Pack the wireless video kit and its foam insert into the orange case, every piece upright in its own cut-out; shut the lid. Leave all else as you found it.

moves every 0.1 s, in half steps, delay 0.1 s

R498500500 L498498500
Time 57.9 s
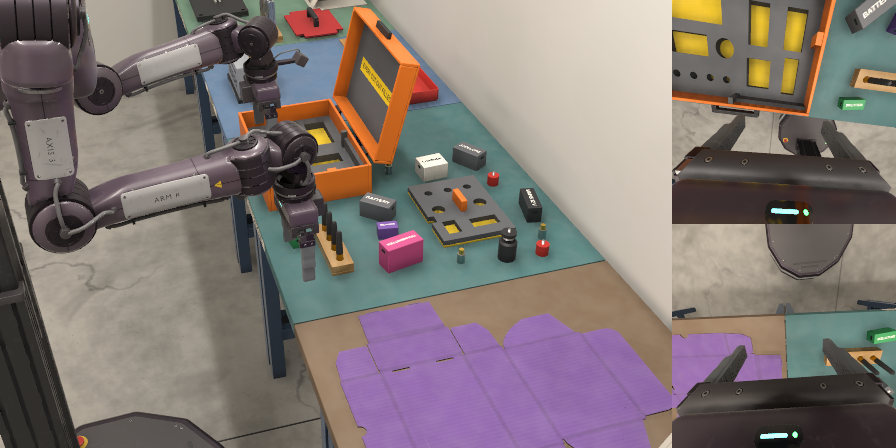C534 R480719546500600500468500595110e397669509 L458716652500600500532500405110e383668614

L487498503501500494500
L471500509503500488500
L447500516506500485500
L428498524506500483500
L413498528507500481500
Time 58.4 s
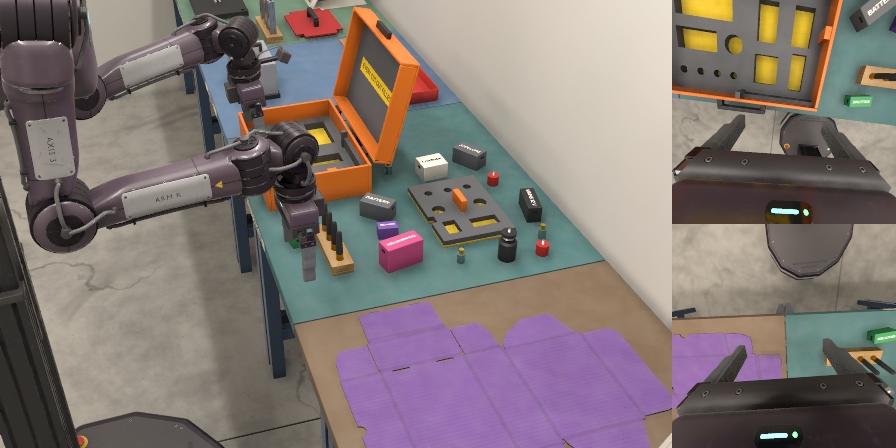C534 R480719546500600500468500595110e397669509 L450716655509600503532500405110e375669611

L406498531506500483500
L411498530506500483500
L424498525506500483500
L442498519506500483500
L462498513504500483500
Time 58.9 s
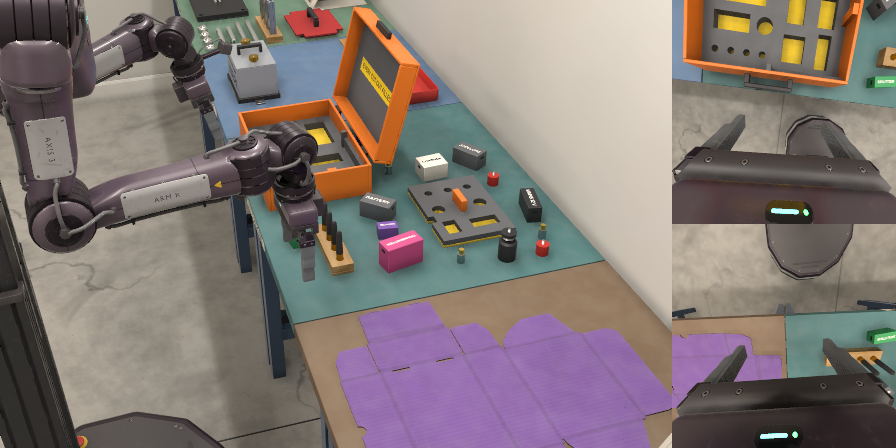C534 R480719546500600500468500595110e397669509 L426716663527596509532500405110e353666601

L477498509503500488500e454490503
R499498498 Le473494508
hold
L500500498500500500500
hold
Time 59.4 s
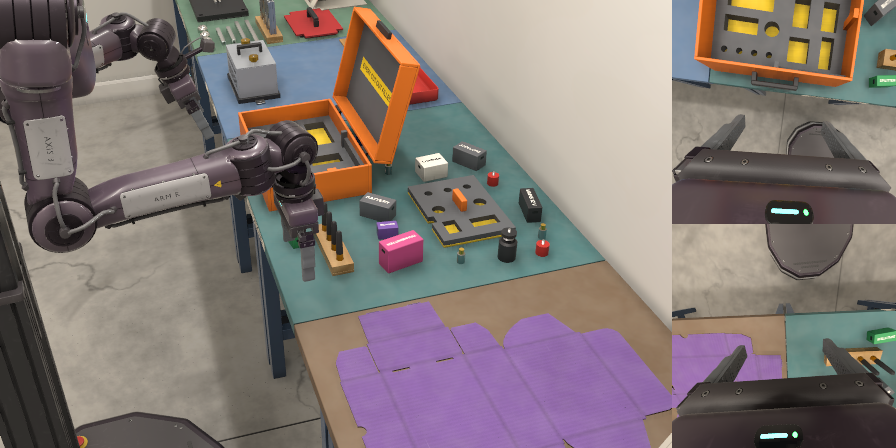C534 R480719546500600500468500595110e397669509 L424716665532594510532500405110e347664601

R498498500
R502496500499498496500
R512492501499494494500
R520488501498492489500
R530484505497490485500
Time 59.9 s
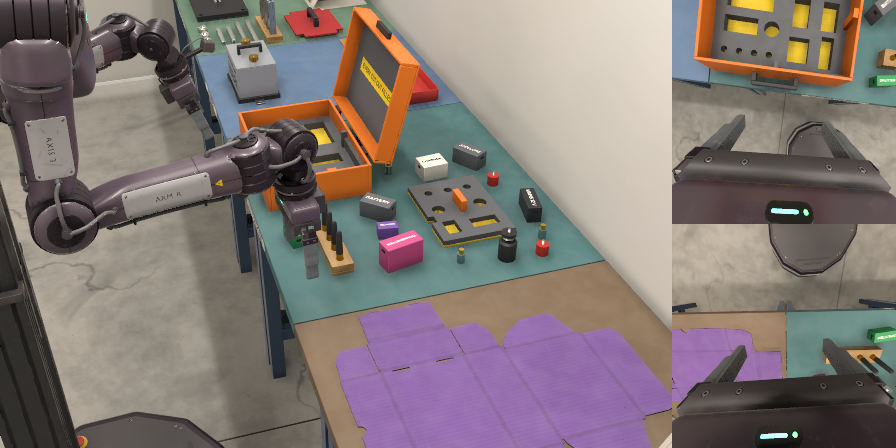C534 R482718546505600499465502594110e399669507 L424716665532594511532500405110e347664601

R535480506496486481500
R539476509497482477500
R538474511496478474500
R540470514494474472500
R539470518495470470500
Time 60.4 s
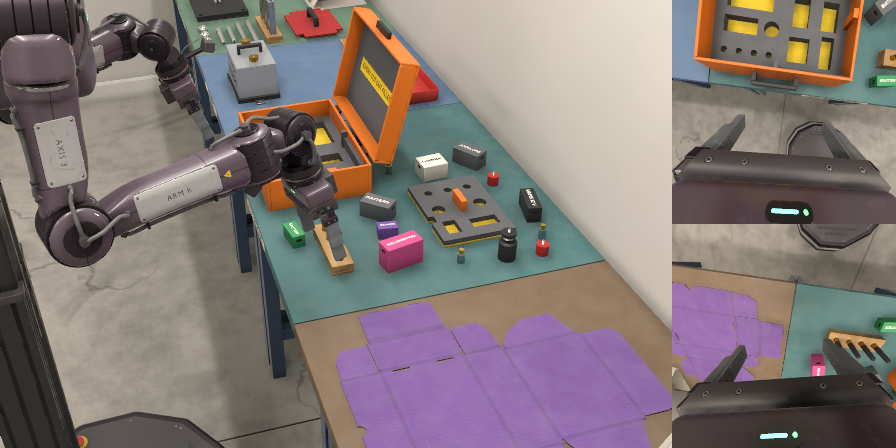C534 R493711549527596498450516585110e408668496 L424716665532594511532500405110e347664601

R532472520494468472500
R526474521494466472500
R516478520494462474500
R504486515493460478500
R495494511493458480500e545458433
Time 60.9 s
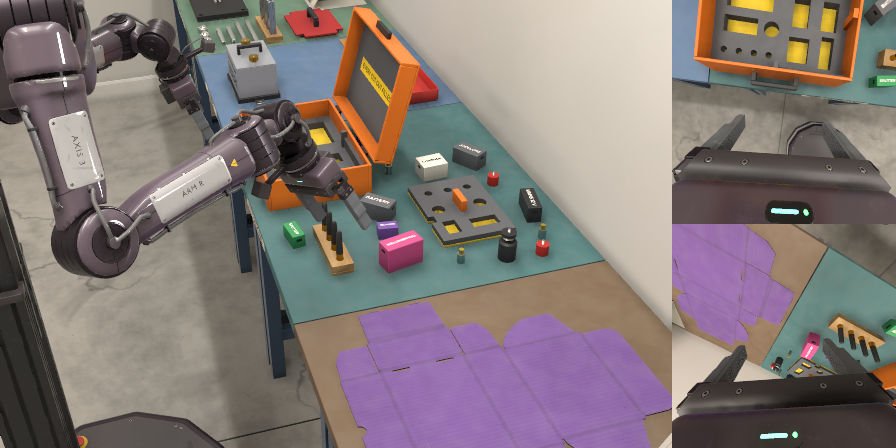C534 R500705555550587505431536563110e420660478 L424716665532594511532500405110e347664601

R483506502492458484500e548448429
R474514490490458489500e541440432
R465524475489458495500e536434435
R456530461488460499500e532428436
R446538442486464505500e525422438
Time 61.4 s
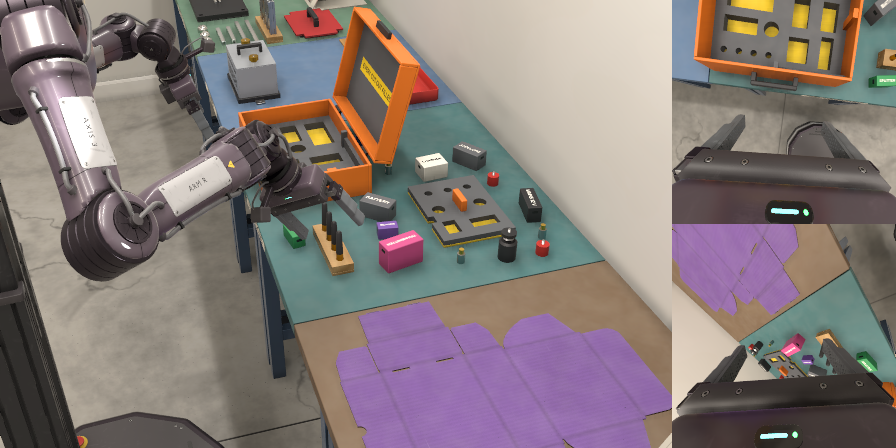C534 R493709552553583517417547531110e430647463 L424716665532594511532500405110e347664601

R441538428486468509500e519418445
R439538413485472513500e515414448
R434536400486478517500e509412453
R430530390485482519500e502412459
R429522386485486521500e494414464
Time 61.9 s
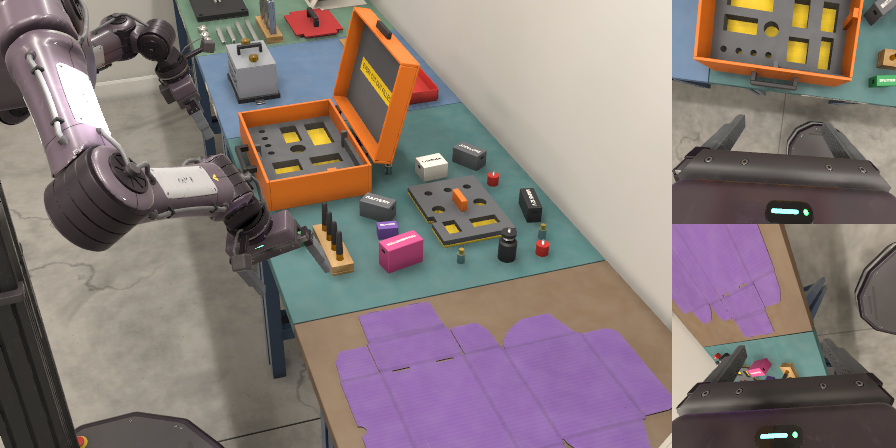C534 R477720528539591518408539502110e434624448 L424716664532594511532500405110e347664601

R429514384486492523500e491418471
R427506386486498523500e485422476
R427500392489500522500
R427494400491502520500
R433488410491504519500
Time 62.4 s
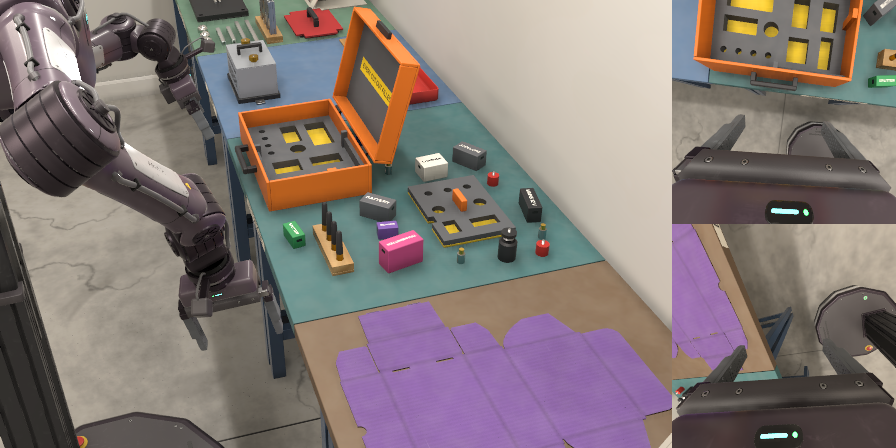C534 R456722495516598507402517494110e430597439 L424716664532594511532500405110e347664601

R439486421492506517500e479448493
R442484435492508517500e477460494
R451484447495508513500e478466497
R457486457497508512500e482468498
R465488467498506508500e485478501
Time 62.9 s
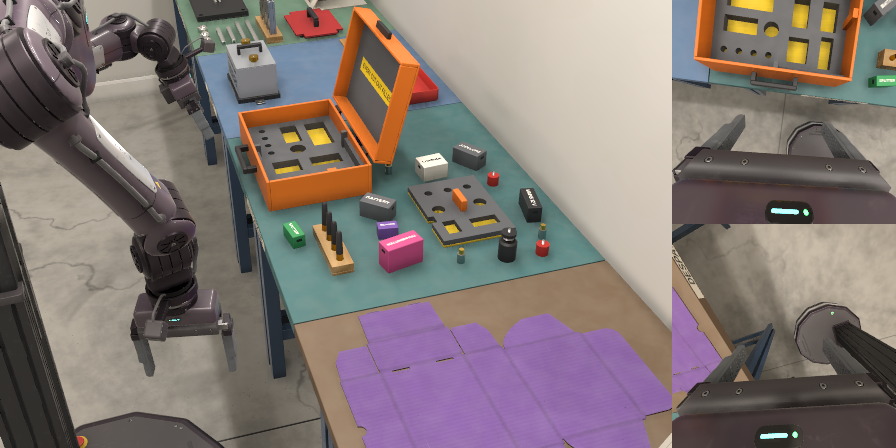C534 R441718477503600501400503500110e424585438 L424716664532594511532500405110e347665601

R477490478497504505500
R484494490
hold
R498498501500500500500
hold
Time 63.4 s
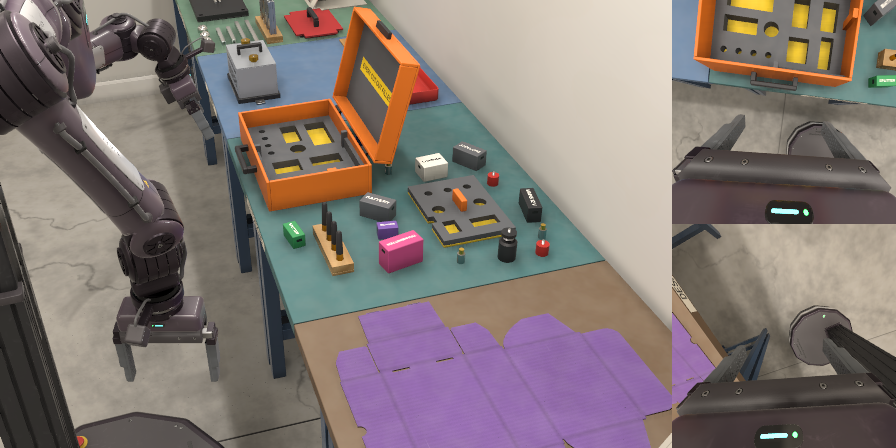C534 R438717474500600500400500502110e423582438 L424716664532594511532500405110e348665601

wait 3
R496498501
hold
hold
R498498501
hold
hold
B501500502
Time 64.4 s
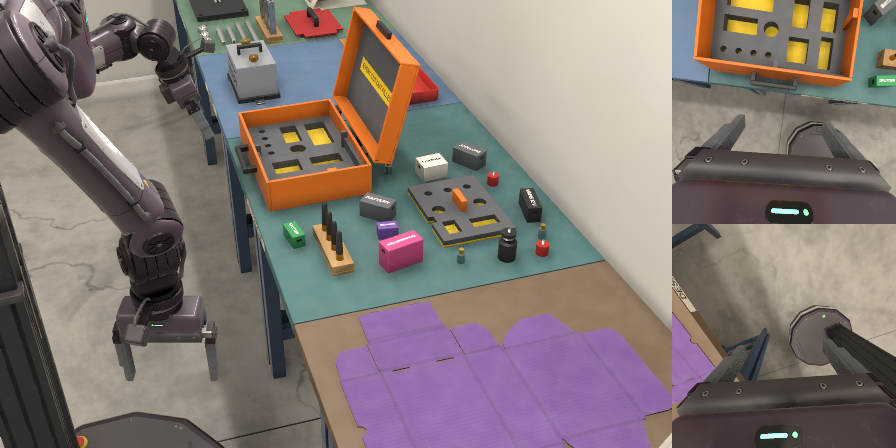C534 R438717474500600500400500502110e422582438 L424716664532594511532500405110e348665601

B506501508
B514503518
B523505529
B530506539
B536508548
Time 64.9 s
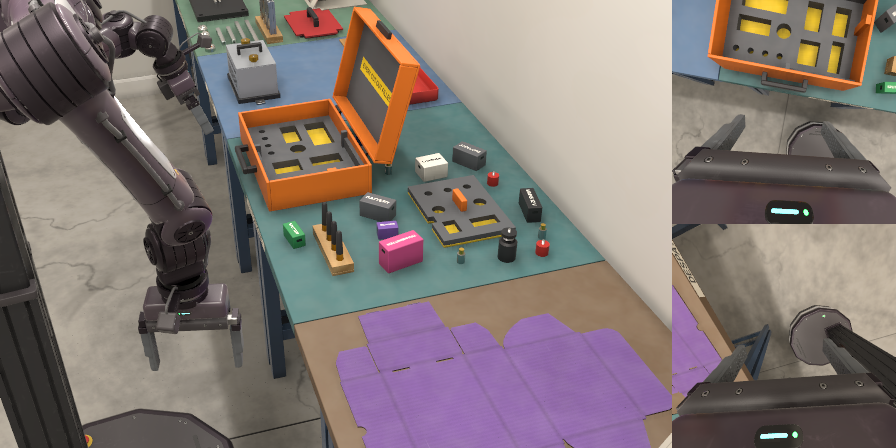C534 R452716484500600500400500494110e440582448 L422715673531594513539500408110e352665604

B542510555
B547511561
B551512567
B553513571
B555514574
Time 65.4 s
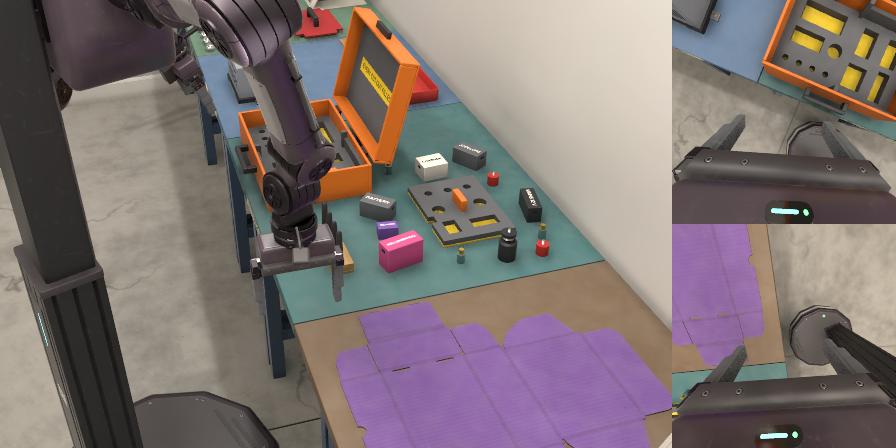C534 R486717517500600500404500473110e477582474 L416716695528594520558500419110e361665611

B556514575
B556514574
B555514572
B553513570
B549512565
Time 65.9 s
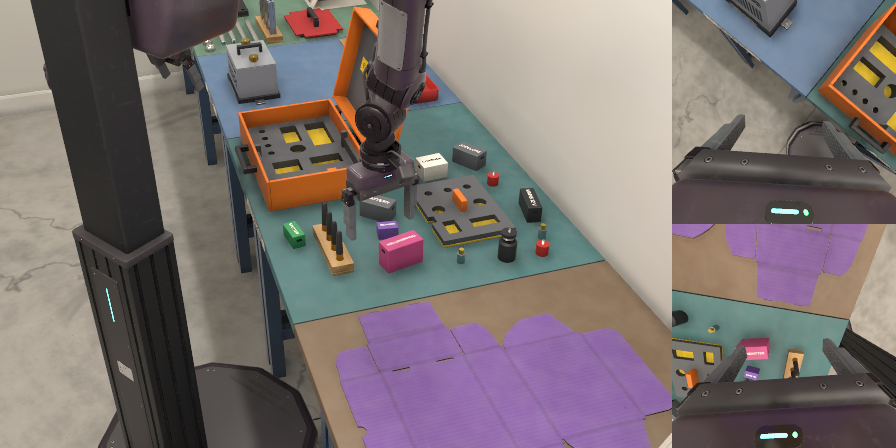C534 R518717571500600500415500447110e521582526 L402716722521594526578500438110e372665626

B545511560
B539509552
L497498497 B533507544
B527506535
B519504525
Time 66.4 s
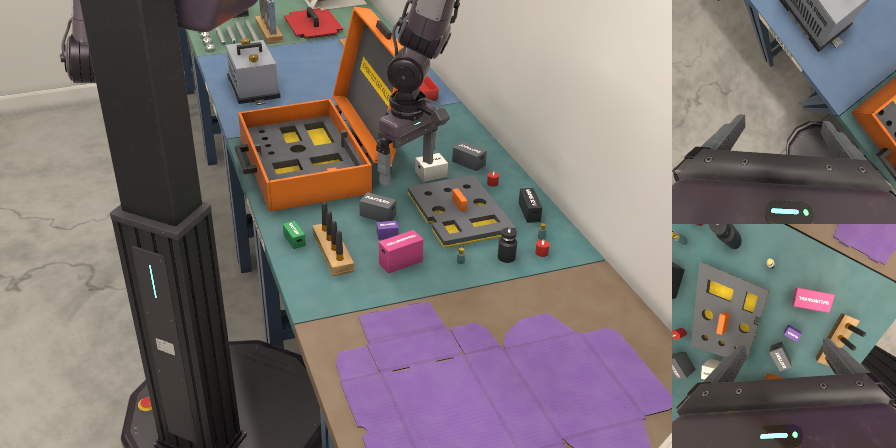C534 R531717616500600500429500430110e546582579 L385716739515594530590500456110e377665639

B511502515
hold
hold
hold
hold
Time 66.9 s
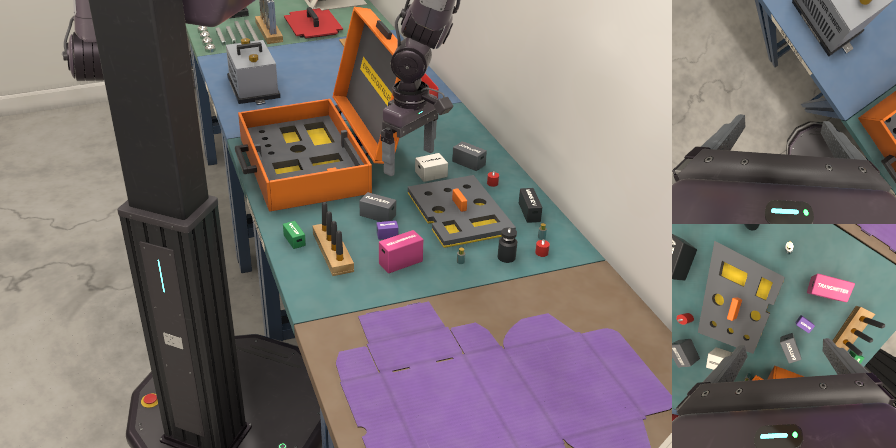C534 R532717620500600500430500428110e548582585 L383715740514594531591500459110e378665641

hold
hold
hold
hold
hold
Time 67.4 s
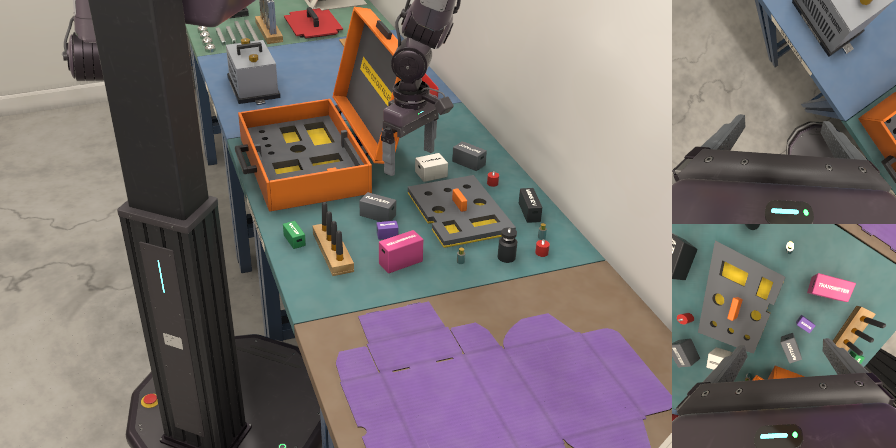C534 R532717621500600500430500428110e548582585 L383716741514594531591500459110e378665641

hold
R489512503500494500460
R481528512500488500460
R471542518500486500460
R464554522500486500500
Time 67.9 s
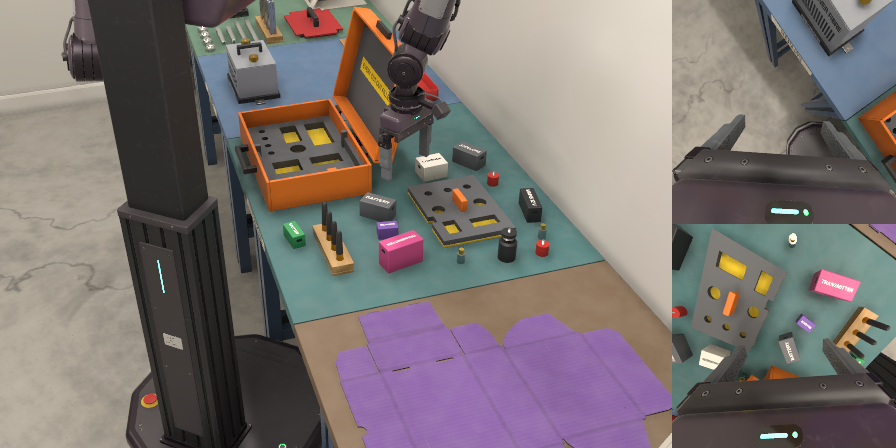C534 R529721623500600500435500424109e549586587 L383716740514594531591500459110e378665641

R457564525500486500460
R457566525500486500467
R462558522500486498500
R467548519500486498500
R474532512500486500500
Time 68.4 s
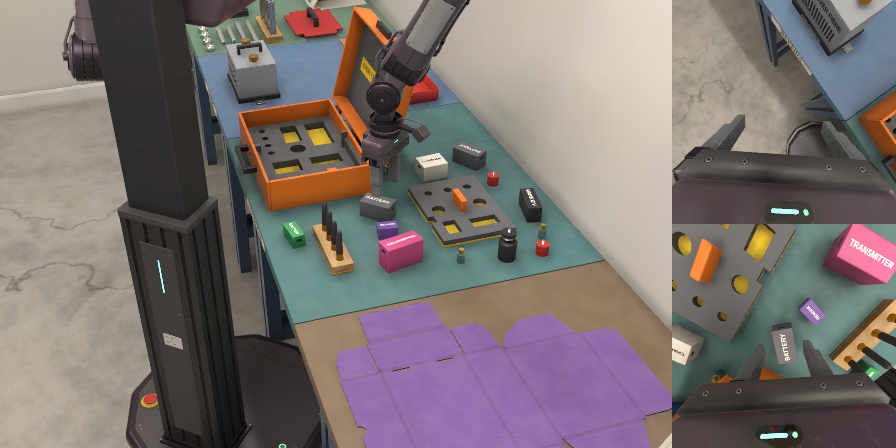C534 R518739630500600500447500415054e552609595 L383716740514594531591500459110e378665641

R484520508500486500500
R493510502
hold
R498498500
hold
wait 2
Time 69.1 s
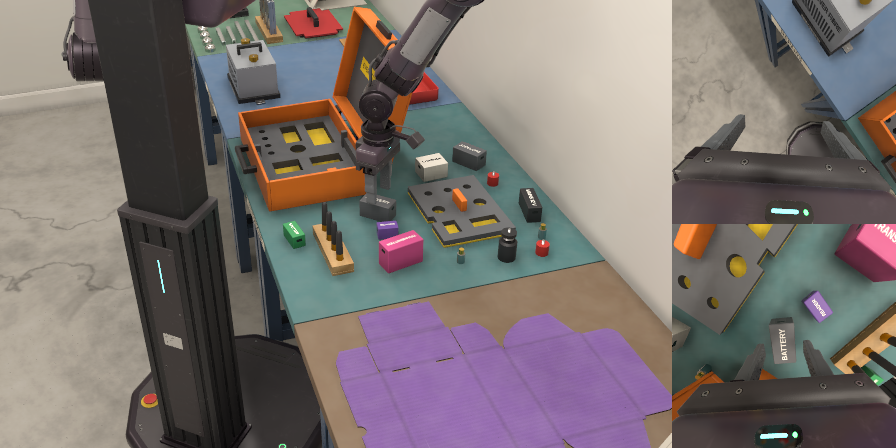C534 R517742631500600500452500412054e551613596 L383716740514594531591500459110e378665641

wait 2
R498508500500498500500
R498516501500496500500
R496524501500496500500
R498530500
R498526500
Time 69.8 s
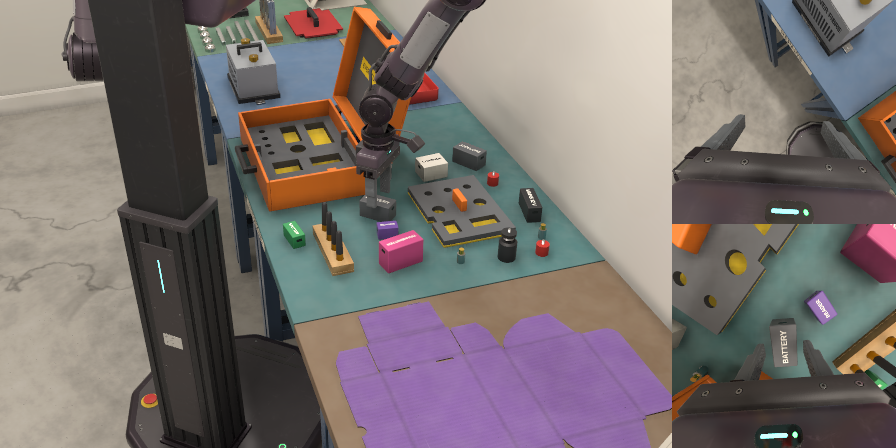C534 R516745632500600500454500411054e551615597 L383716740514594531591500459110e378665641

R498518500
R499508498
R499502498
hold
R496498499500500500460
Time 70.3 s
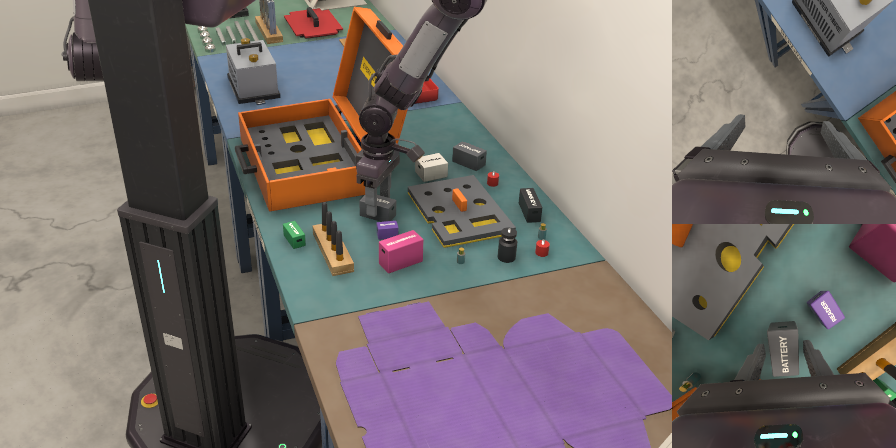C534 R517750631500600500454500411054e550619599 L383716740514594531591500459110e378665641

R496498499500500500460
R498500500500500500460
hold
R498498500
R498498500502500499461
